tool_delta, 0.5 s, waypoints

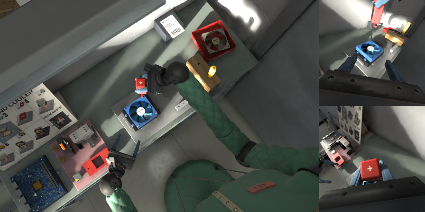R -83 1083 343, -74 67 -1, -1 0 100, 42. L -131 1189 119, 28 38 88, 95 0 -30, 80. Base. Camera 2135, 0 97 23, 100 0 0

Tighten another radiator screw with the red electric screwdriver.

R523486503496500504490 L500501499500500500500 B500500500
